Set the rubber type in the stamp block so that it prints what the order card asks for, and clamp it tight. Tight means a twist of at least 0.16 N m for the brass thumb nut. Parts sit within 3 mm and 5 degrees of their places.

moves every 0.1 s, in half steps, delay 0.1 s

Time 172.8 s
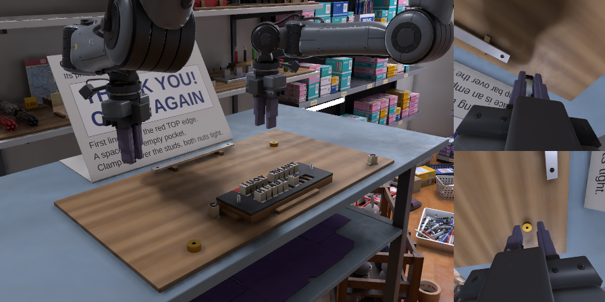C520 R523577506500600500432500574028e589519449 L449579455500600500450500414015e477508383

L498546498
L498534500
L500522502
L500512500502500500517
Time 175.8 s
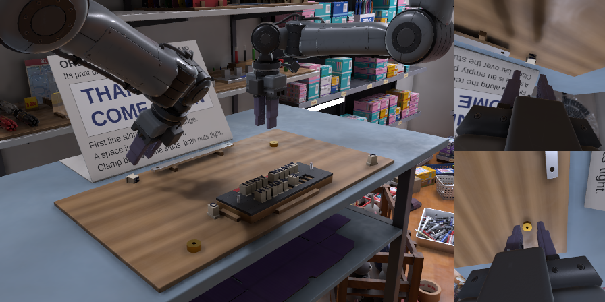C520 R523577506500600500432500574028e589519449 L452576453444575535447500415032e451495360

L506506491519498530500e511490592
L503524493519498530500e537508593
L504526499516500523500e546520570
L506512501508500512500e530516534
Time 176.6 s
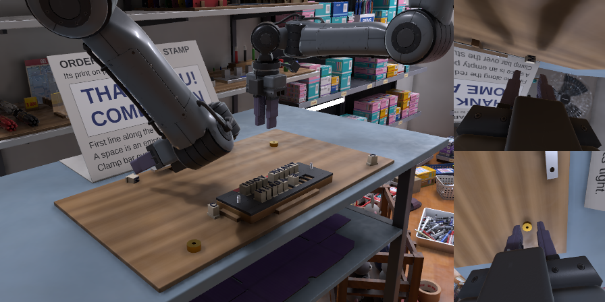C520 R523577506500600500432500574028e589519449 L454580452427550546447500415032e456495382

hold
L493516505
L486532510500502500500
L481530513
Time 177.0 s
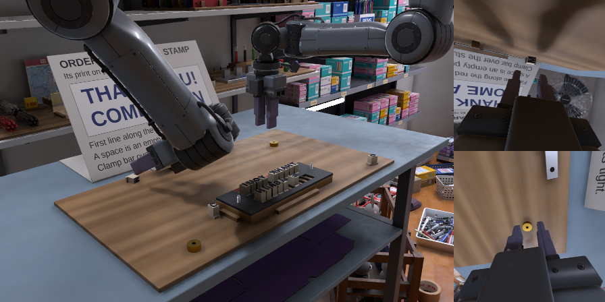C520 R523577506500600500432500574028e589519449 L453581452426550546447500415032e457496382

L477520514
L477514514
L482512511
L489510506
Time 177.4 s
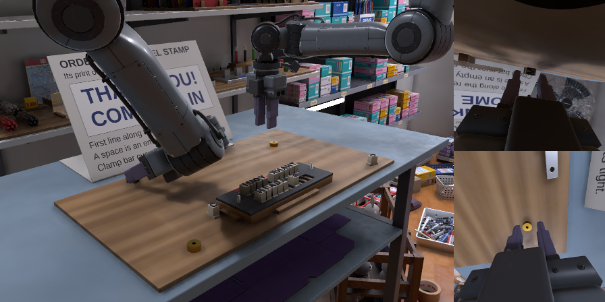C520 R523577506500600500432500574028e589519449 L448587455427550547446500416032e459499379

L493506505
hold
hold
L500500500500500500468
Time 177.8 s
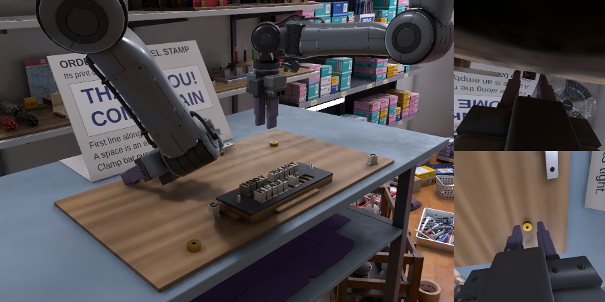C520 R523577506500600500432500574028e589519449 L446588456427550547446500416032e459499379

hold
hold
hold
hold
hold
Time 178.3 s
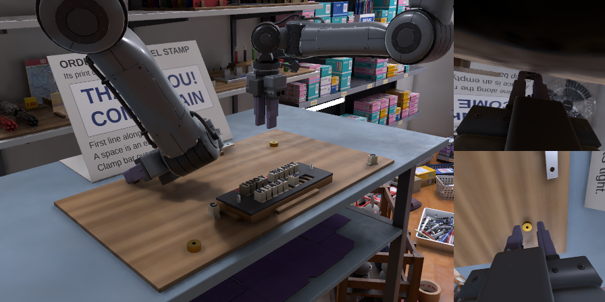C520 R523577506500600500432500574028e589519449 L446588456427550547446500416016e459499379

hold
hold
L500484500
L500466500
L498450500
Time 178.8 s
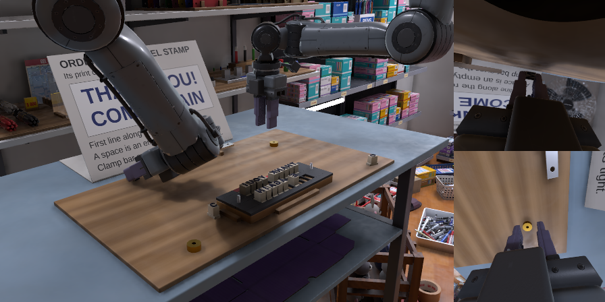C520 R523577506500600500432500574028e589519449 L447586456427550547446500416015e458499379

L500446500500500498500
L500466500511492486500
L500492500522484470500
L501504496534474452500
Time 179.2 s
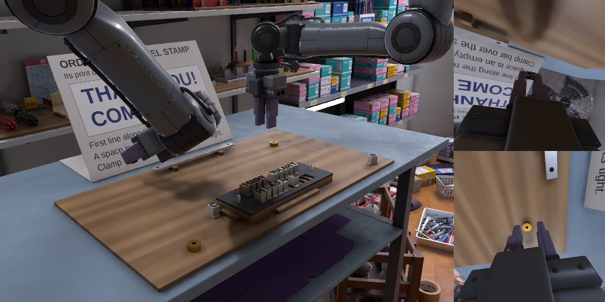C520 R523577506500600500432500574028e589519449 L446577456429553546450509414015e452493377

L499504496542466439500
L496502497545462433500
L498502498544458431500
L500502498538454430500
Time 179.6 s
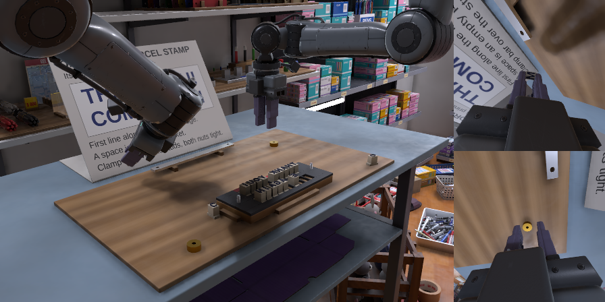C520 R523577506500600500432500574028e588519449 L446578456445568548489552415015e453497358

L501502496534452429500e530516441
L501502496530450428500
L501502496524448427500
L503502496520446428500
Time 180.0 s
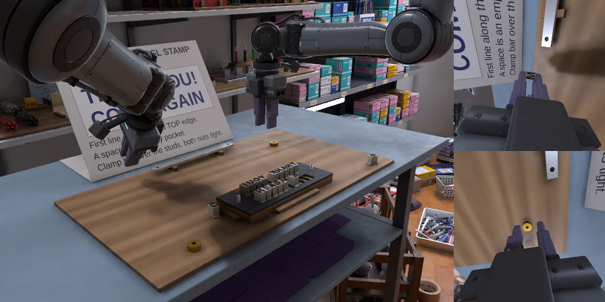C520 R523577506500600500432500574028e589519449 L447578455467580550550560438015e459501344

L503502496516444430500
L501500496512442429500
L501500496507444432500
L500500498503454443500
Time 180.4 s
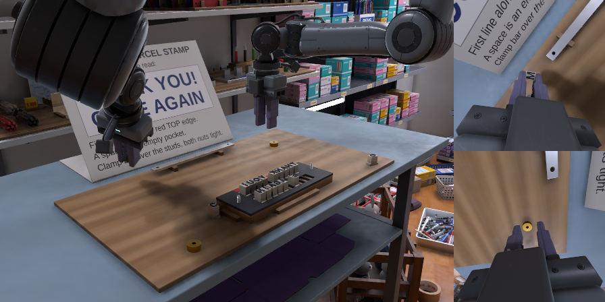C520 R523577506500600500432500574028e589519449 L447578454490586550594525476015e469508343

L502504500500468459500
L500524500500484478500
L500546500
L500548500
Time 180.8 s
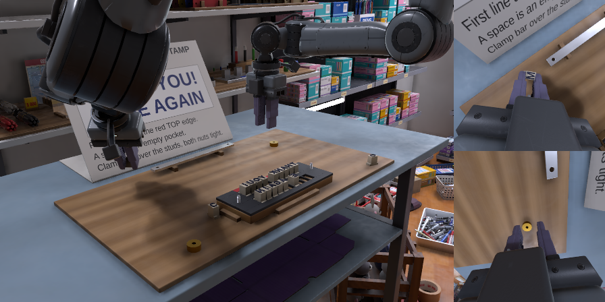C520 R523577506500600500432500574028e589519449 L447582454503586550600499496015e473510348

L500536500
L500520500
L500512498498500502517
hold
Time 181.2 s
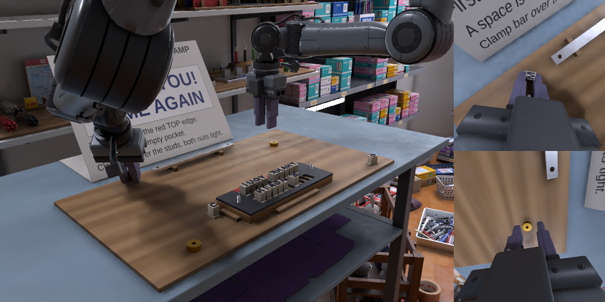C520 R523577506500600500432500574028e589519449 L447589454502586550600500496015e474511350

L500500500500500500500
hold
L500500500
hold
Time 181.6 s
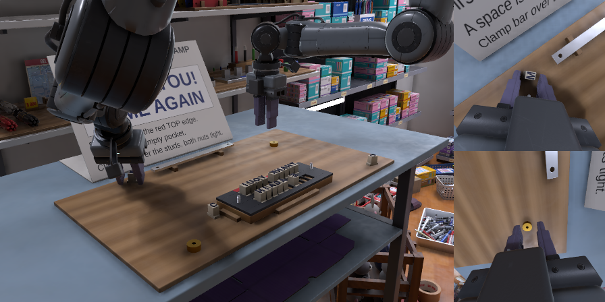C520 R523577506500600500432500574028e589519449 L447589454502587550600500496032e474511350

L500498500
L499488494
L499476485
L498464477
L499458475
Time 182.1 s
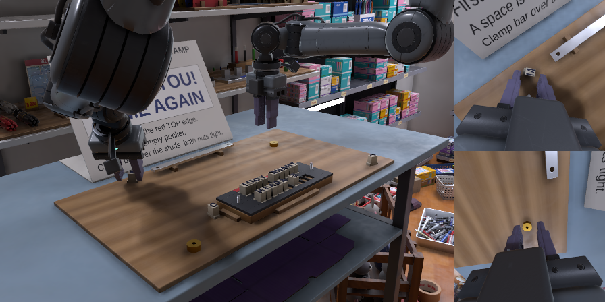C520 R523577506500600500432500574028e589519449 L447586452502587550600500496032e474511348

L499472484
hold
hold
hold
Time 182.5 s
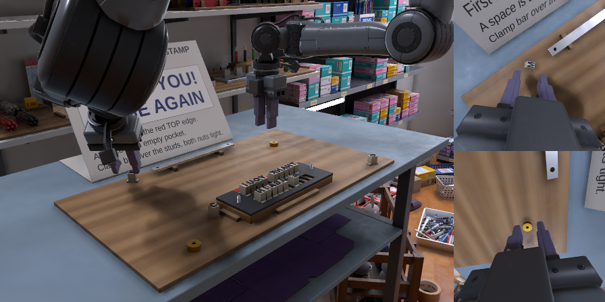C520 R523577506500600500432500574028e589519449 L447581449502587550600500496032e473510344

L500494500
L500490502498500500500
L500488508486500499500
L501490518471500501500
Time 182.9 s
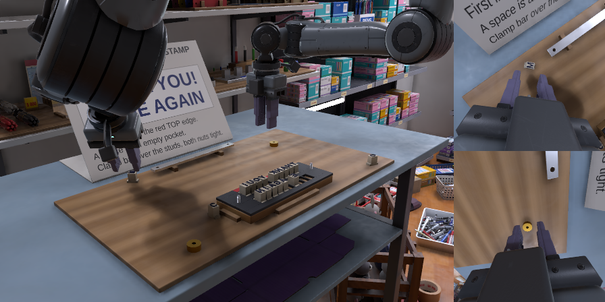C520 R523577506500600500432500574028e589519449 L447580449502588548600500496032e473510344

L500496531453500503500
L501504535440500503500
L502506533446500504500
L502510523459500502500
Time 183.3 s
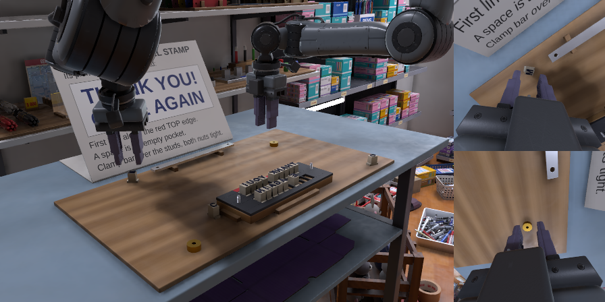C520 R523577506500600500432500574028e589519449 L447579456501599515600500496032e468508368

L501508506475500501500
hold
L500500498
hold
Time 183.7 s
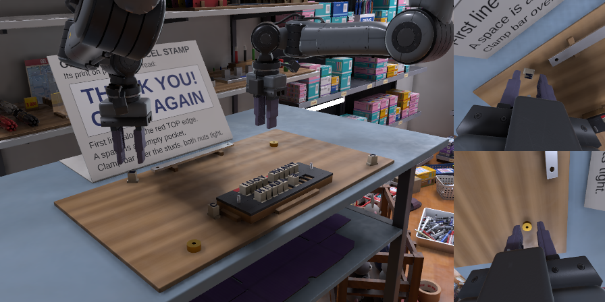C520 R523577506500600500432500574028e589519449 L447580457500600500600500496032e468503384

L502504502
L502522500
L500540498
L500540498
